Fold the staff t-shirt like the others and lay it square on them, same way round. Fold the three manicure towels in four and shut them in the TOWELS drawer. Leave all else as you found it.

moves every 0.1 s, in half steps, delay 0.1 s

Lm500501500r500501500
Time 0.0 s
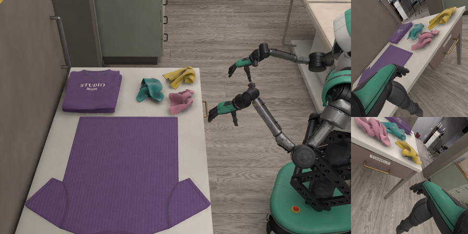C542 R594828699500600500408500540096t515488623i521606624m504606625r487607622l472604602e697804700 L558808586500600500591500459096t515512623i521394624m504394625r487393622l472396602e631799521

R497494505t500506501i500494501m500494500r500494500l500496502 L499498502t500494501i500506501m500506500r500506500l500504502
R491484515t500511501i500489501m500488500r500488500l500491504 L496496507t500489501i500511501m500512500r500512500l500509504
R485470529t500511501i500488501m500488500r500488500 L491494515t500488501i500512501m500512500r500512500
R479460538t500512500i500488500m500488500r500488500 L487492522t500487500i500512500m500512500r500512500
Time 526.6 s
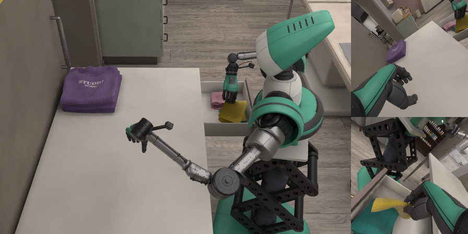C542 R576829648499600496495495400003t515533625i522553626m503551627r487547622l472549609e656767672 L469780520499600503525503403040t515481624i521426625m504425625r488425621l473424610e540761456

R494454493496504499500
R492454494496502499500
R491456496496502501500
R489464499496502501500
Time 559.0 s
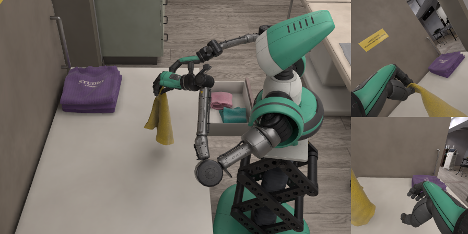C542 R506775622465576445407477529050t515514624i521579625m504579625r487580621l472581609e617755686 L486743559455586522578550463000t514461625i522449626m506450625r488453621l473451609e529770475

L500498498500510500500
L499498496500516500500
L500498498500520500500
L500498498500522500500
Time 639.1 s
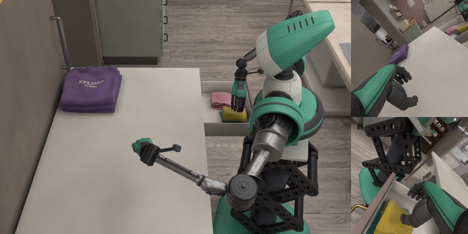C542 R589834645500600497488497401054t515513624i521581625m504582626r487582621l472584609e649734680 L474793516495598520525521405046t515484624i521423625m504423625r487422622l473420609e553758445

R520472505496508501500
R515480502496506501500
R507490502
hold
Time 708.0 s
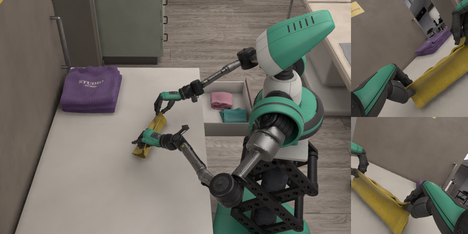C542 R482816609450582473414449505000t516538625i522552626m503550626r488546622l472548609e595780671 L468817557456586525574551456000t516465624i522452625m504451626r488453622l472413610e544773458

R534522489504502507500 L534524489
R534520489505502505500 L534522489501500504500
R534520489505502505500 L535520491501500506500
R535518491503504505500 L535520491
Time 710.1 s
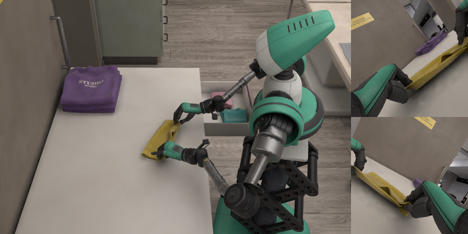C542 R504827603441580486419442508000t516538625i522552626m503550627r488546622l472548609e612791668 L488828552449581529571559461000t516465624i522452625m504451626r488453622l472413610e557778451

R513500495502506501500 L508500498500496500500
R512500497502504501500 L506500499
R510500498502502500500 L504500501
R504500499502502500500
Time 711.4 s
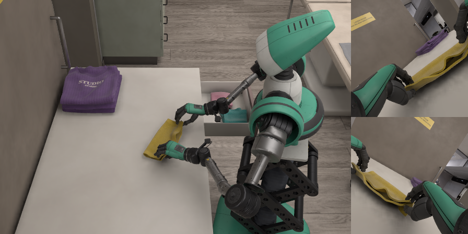C542 R508826602440580491420441510022t515529624i521566626m503567627r486571623l471570611e614793667 L490828552448581527572559463024t515471624i521434626m505431627r486430623l472419610e557778451

R500496498t500496499i500505499l501504499 L502496500t500504500i500497500r501497499
R502496500t500501500i500501500m500499500 L502496500m500499500
R502496500e495494505 L500496500
R502496500502500500500t500501500 L500496500
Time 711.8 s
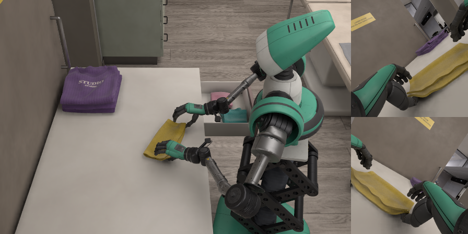C542 R508826602440580492420441511048t515515624i521578625m504578625r487577622l473580609e613793667 L490827552448581527572559463047t515484624i521422625m504422625r487423622l472420609e557778451

R502494500 L500494500
hold
R500496500500502500500 L502496500
R500496500 L502496500
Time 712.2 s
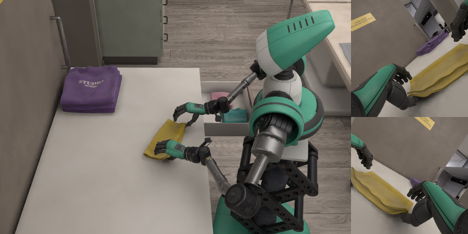C542 R509825602441580492420441510046t515516624i521577626m504578625r487578622l473580609e613792667 L490826552448581527572559463047t515484624i521423625m504422625r487423622l472420609e557777451

R502496500 L502496500
R504496499502500500500 L502496500
R510496498501502498500 L508496498
R517498496501502496500 L517498496500500498500
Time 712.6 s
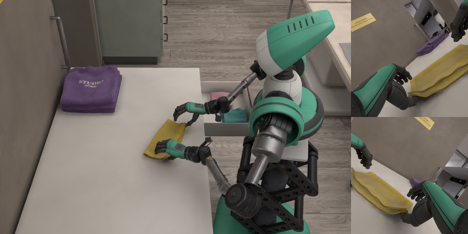C542 R509824602441580493420442510046t515516624i521577626m504578625r487578622l473580609e613792667 L491825552448581528572559463047t515484624i521423625m504422625r487423622l472420609e557777450

R527496493503502495500 L527498493497500497500
R531496492504502493500 L533494492497500495500
R530494490504502491500 L532492490
R527494491504504491500 L527492491499500494500
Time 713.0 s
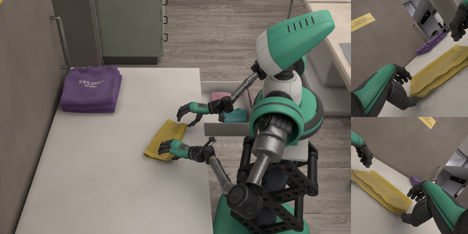C542 R514824601444583496417445511046t515516624i521577626m504578625r487578622l473580609e614792667 L496824550450582526573557462047t515484624i521423625m504422625r487423622l472420609e559775448

R517492494504504491500 L517490494497500495500
R509492496504502491500 L509488496497500495500
R502488500503498489500 L503486497496502493500
R498486500502496485500 L500482498493504489500
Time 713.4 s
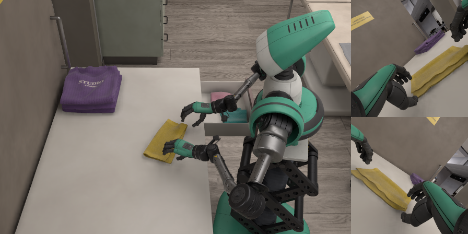C542 R518822600450586499414450511046t515516624i521577626m504578625r487578622l473580609e614793667 L500823549453585525575553461047t515484624i521423625m504422625r487423622l472420609e560772446

R496482499502496485500 L495480497493504487500
R494478500502496485500 L493478496495506487500
R492476500502494485500 L492476494493506489500
R492474500502494485500 L490472492493504489500
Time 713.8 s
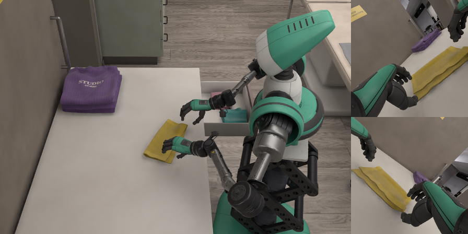C542 R518819600459591500409459508046t515516624i521577626m504578625r487578622l473580609e609791668 L499819548461589522578545456047t515484624i521423625m504422625r487423622l472420609e558767445

R490470501502494485500e464484505 L489468490493504487500
R487466499500494485500e462482504 L487466491495506487500
R482464501502494485500 L483466490495506489500
R480464503502496485500 L481464490493504489500
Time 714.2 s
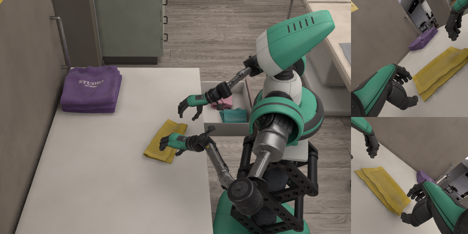C542 R517813599470595499405470503046t515516624i521577626m504578625r487578622l473580609e602788669 L498813546470593519579536451047t515484624i521423625m504422625r487423622l472420609e557761444

R482470503501496487500 L485470491496504491500
R486476502500498492500 L488478495496502493500
R492486500501498496500 L493488498
hold
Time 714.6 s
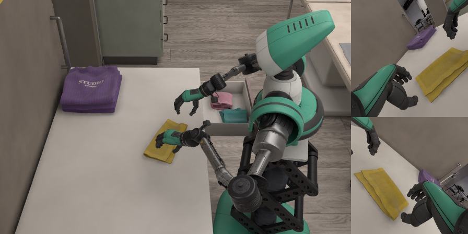C542 R513807600479598499402479500046t515516624i521577626m504578625r487578622l473580609e595786668 L494807544476596516580528447047t515484624i521423625m504422625r487422622l472420609e556758444

hold
hold
R496500493500494500500 L496496493500504500500
R488500486500488498500 L492492485500508500500
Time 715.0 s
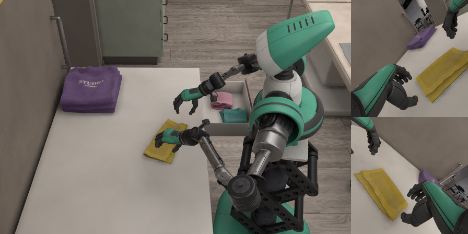C542 R513806600479598500402479499046t515516624i521577626m504578625r487578622l473580609e594785668 L494807544477596515580528447047t515484624i521423625m504422625r487422622l472420609e555758444

R482500478501480496500 L486488479500514498500
R476500471503474495500 L483486473500516498500
R475500467503470495500 L480484472500518500500
R475500467501470496500 L480484472500518500500
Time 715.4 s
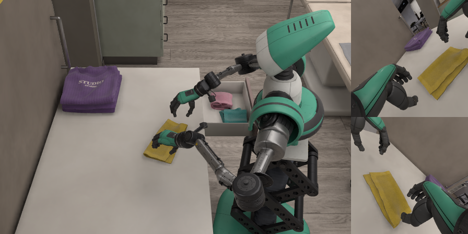C542 R509807595483598498403483483046t515516624i521577626m504578625r487578622l473580609e591785666 L491804539479596517574527439047t515484624i521423625m504422625r487422622l472420609e558753441

R475500467501472496500 L480484472500518498500
R475500465501472496500 L482486471500518498500
R475502465501470496500 L483486473500518498500
R475502465501470498500 L481486474498518499500
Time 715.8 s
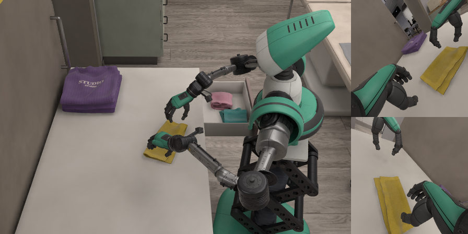C542 R503807587487599495409487462046t515516624i521577626m504578625r487578622l473580609e584783663 L487801533483597519566526429047t515484624i521423625m504422625r487422622l472420609e561748439

R475502465501472498500 L481486476498518500500
R475502465503472495500 L483486475500518500500
R476502465503472495500 L483488475500518498500
R476502463501472496500 L483488475498518499500
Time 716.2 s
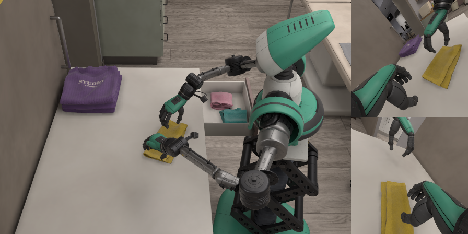C542 R498807580492600495419490443046t515516624i521577626m504578625r487578622l473580609e576782658 L483799528486597520556525421047t515484624i521423625m504422625r487422622l472420609e561747439

R473508459503470497500 L481488476498518499500
R472510454505470497500 L481486476498518499500
R471514452505472497500 L481488476498518499500
R471516450503472497500 L481488476498518500500
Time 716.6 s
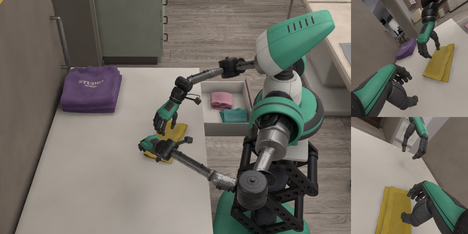C542 R492809571496600496433494426046t515516624i521577626m504578625r487578622l473580609e568779651 L480796523490597520545523414047t515484624i521423625m504422625r487422622l472420609e560748440

R474520453503472497500 L481490476498518500500
R475522461504472499500 L484490477498518499500
R482528471506472499500 L485490483498518499500
R489530482503474497500 L488492486498516499500
